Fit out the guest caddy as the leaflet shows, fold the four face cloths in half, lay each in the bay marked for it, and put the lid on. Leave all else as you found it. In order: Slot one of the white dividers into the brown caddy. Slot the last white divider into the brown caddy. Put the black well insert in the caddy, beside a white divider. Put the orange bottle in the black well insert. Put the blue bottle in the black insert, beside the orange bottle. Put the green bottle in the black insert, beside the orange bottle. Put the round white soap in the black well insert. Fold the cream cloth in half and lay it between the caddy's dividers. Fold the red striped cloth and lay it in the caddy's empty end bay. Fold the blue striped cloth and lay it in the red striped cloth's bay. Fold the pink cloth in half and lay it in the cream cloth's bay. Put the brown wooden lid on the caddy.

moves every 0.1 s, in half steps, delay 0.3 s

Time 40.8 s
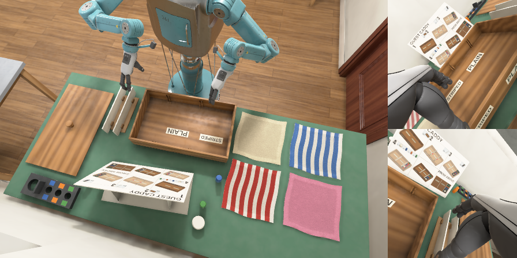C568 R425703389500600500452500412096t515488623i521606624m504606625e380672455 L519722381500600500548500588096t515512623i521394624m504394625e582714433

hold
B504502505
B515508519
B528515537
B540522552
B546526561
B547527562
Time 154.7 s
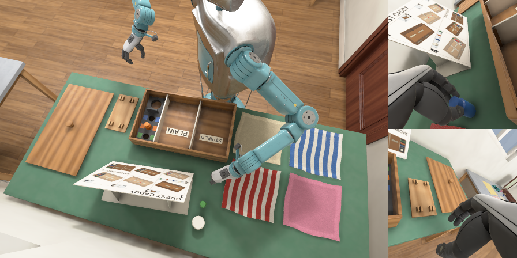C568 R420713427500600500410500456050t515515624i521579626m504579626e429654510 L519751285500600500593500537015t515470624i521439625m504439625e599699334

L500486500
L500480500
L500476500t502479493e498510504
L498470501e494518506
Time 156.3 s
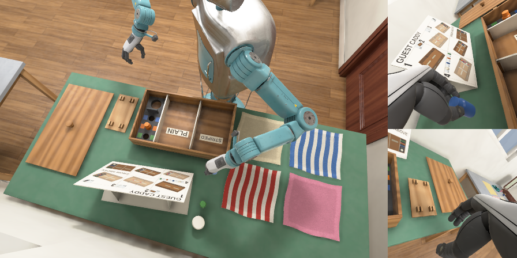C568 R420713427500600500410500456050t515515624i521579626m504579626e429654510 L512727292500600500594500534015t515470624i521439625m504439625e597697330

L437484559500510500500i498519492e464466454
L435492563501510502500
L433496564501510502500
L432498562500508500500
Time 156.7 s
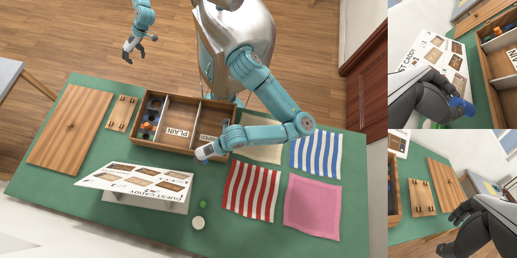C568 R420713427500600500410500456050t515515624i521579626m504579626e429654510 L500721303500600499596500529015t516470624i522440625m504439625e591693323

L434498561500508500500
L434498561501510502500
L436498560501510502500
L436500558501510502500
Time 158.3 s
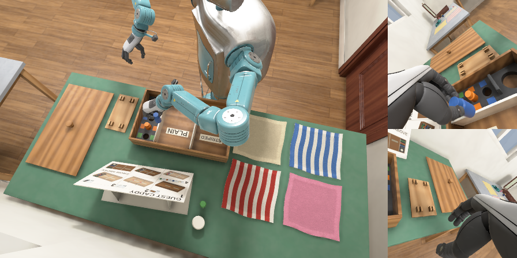C568 R420713427500600500410500456050t515515624i521579626m504579626e429654510 L446719353500600500600500502015t516470624i520439625m504440625e521646307

L473524525501504502500
L485536513
L491544505
L498546501
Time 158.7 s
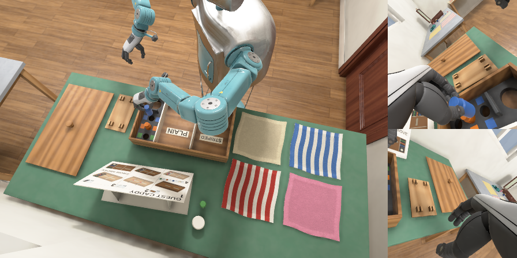C568 R420713427500600500410500456050t515515624i521579626m504579626e429654510 L435721363500600500600499497015t516470624i520439625m504440625e507644314

L500542500
L500536500
L500530500
L500526500
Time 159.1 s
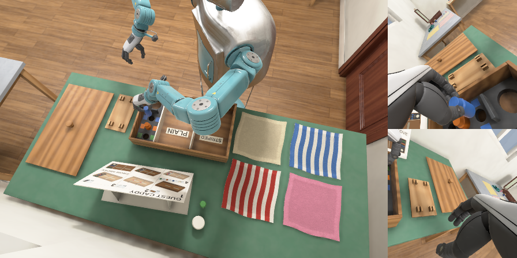C568 R420713427500600500410500456050t515515624i521579626m504579626e429654510 L433729365500600500600500496015t516470624i520439625m504440625e502649315

L500524500
L500520500
L500516500
L500510500
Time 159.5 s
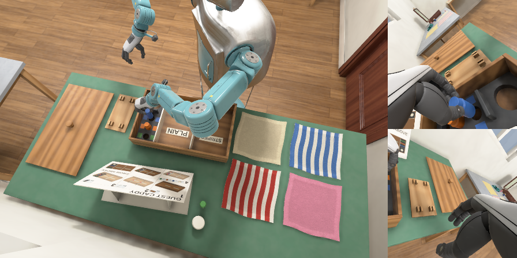C568 R420713427500600500410500456050t515515624i521579626m504579626e429654510 L433736365500600500600500496015t516470624i520439625m504440625e500653315

hold
hold
hold
L500500500500502500500
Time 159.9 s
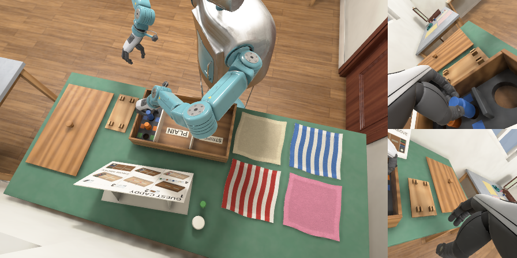C568 R420713427500600500410500456050t515515624i521579626m504579626e429654510 L433739365500600500600500496015t516470624i520439625m504440625e499656315

L500500500500508500500
L500502500500514500500t501472489i500518493
L500502500500516500500
L500502500500516500500
L499502498502516499500
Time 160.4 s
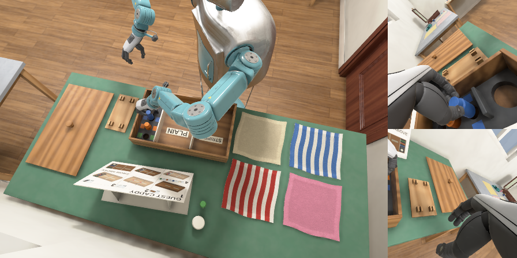C568 R420713427500600500410500456050t515515624i521579626m504579626e429654510 L433740365500600500600500494015t516470624i520439625m504440625e499655315

L500502500502516499500
L500502500502516499500
L500504500500512500500
L500504500500508500500
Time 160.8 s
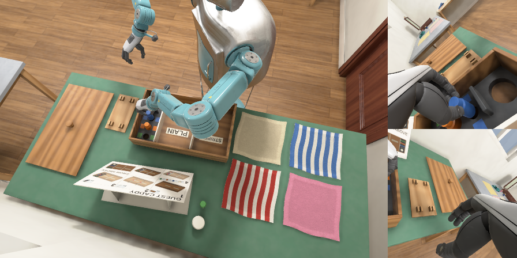C568 R420713427500600500410500456050t515515624i521579626m504579626e429654510 L433740365500600500598500482015t515470624i521439625m504439625e500654315

L501506502500506500500
L500508500
L500510500
L500508500
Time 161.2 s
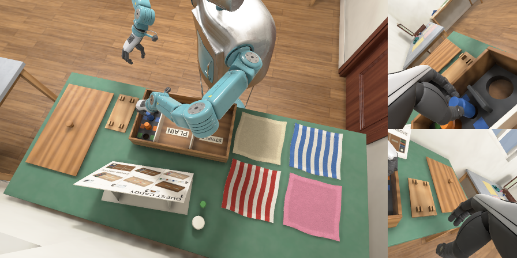C568 R420713427500600500410500456050t515515624i521579626m504579626e429654510 L433741365500600501596500473015t515470624i521439625m504439625e500653315

L500508500
L500510500
L500510500
L500508500
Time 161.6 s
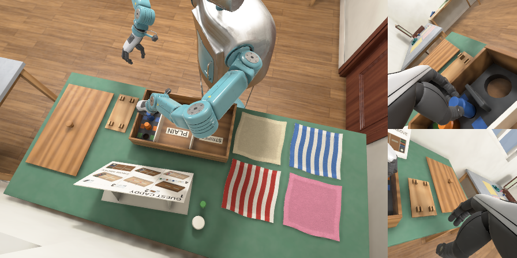C568 R420713427500600500410500456050t515515624i521579626m504579626e429654510 L433743365500600501596500472015t515470624i521439625m504439625e499654315

L500508500
L500508500
L500508500
L500508500e497502502
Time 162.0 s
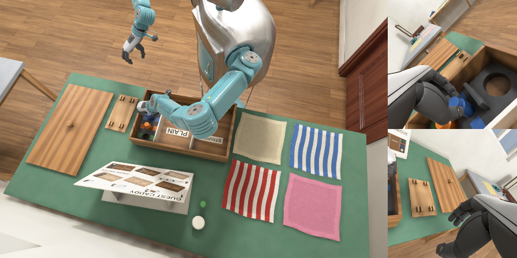C568 R420713427500600500410500456050t515515624i521579626m504579626e429654510 L433744365500600501596500472015t515470624i521439625m504439625e499656315

L500508500t503472489e492498507
L500508500e492496507
L500508500e492498507
L500510500e492498507
